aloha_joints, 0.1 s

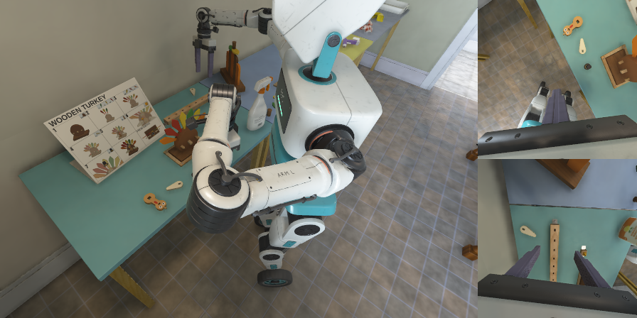R joints 111 75 -120 62 -68 87 120, 432 -577 173, 2 22 -98, -69 71 14, 87. L joints 107 31 -94 126 -76 85 -57, 317 84 224, 0 0 -100, 50 -87 0, 0. Torso joints 401. Base. Camera 306 578 820, -6 -65 -75, -100 1 7
[1.862, 0.543, -1.648, 2.194, -1.328, 1.487, -0.990, 0.00, 1.941, 1.312, -2.088, 1.078, -1.192, 1.513, 2.099, 0.68, 0.401, 0.000, 0.000, 0.000]

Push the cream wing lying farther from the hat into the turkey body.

[1.861, 0.543, -1.648, 2.193, -1.328, 1.488, -0.990, 0.00, 1.810, 1.280, -2.093, 0.964, -1.142, 1.307, 2.198, 0.68, 0.401, 0.000, 0.000, -0.001]
